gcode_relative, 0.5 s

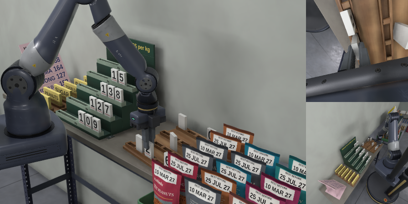R 406 -195 69, 0 0 -100, 98 18 0, 11. Base. Camera -165 -1448 762, 40 84 -37, 90 -43 -2

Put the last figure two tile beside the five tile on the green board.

G91 G1 X0.2 Y1.3 Z60.8 A0.0 B0.0 C0.0 S0.0
